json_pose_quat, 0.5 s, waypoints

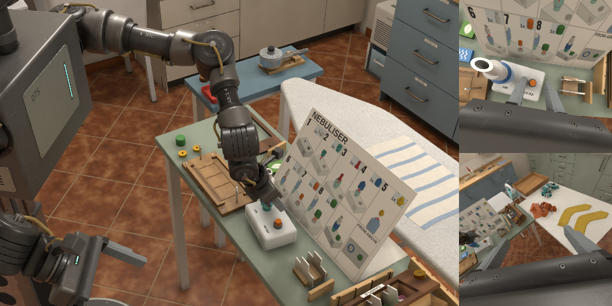R 449 -424 471, 82 15 -56, 16 -99 -2, 110. L 632 133 153, 41 29 -86, 58 -81 0, 36. Camera 705 -917 1213, -14 75 -65, 98 18 -1
{"right": {"position": [0.449, -0.424, 0.471], "rotation": [0.049, -0.881, -0.066, -0.466], "gripper": 0.110}, "left": {"position": [0.632, 0.133, 0.153], "rotation": [0.080, -0.919, -0.296, -0.249], "gripper": 0.036}}

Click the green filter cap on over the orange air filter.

{"right": {"rotation": [0.048, -0.881, -0.065, -0.466]}, "left": {"position": [0.560, 0.092, 0.174], "rotation": [0.015, -0.979, -0.030, -0.200]}}
